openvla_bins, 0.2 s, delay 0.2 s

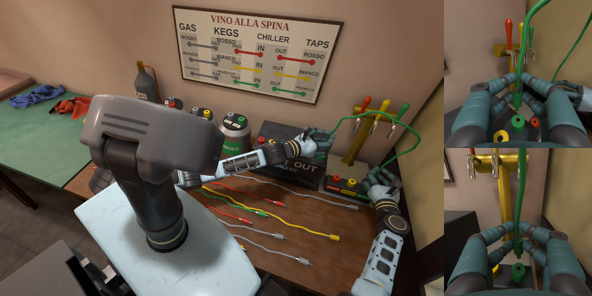R 567 92 822, 29 -66 69, 96 20 -21, 4, tips 19 -11 128, 19 9 127, -19 13 129, -19 -13 129. L 379 -32 807, 94 -24 26, 35 66 -67, 3, tips 19 10 130, 19 -9 130, -19 -14 131, -19 12 131. Base. Camera 806, -1 -71 -70

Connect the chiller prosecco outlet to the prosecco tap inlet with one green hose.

128 135 133 128 125 131 0 128 128 128 128 128 128 128 128 128 128 128 128 127 133 132 126 128 128 0 128 128 128 128 128 128 128 128 128 128 128 128 128 128 128
